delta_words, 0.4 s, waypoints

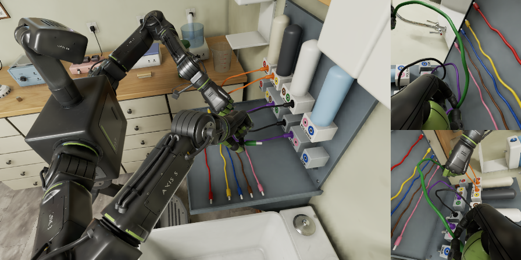R 90 437 360, 60 80 -7, 14 -1 99, 0, tips 18 37 106, 19 53 108, 6 45 63, -10 43 56, -22 42 51. L 71 548 616, 52 80 30, -37 -11 92, 0, tips 17 -36 106, 19 -51 108, 7 -45 63, -10 -43 56, -22 -42 51. Base. Camera 676, -7 72 69, 100 9 0

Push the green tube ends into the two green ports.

R right 86 up 11 away 10 tipnear 1 ccw 14 tipright 1t502519488i504482487m500500500r500500500l500500500 L right 95 near 24 tipaway 1 cw 14 tipleft 1t503481488i504518487m500500500r500500500l501501501 B500500500
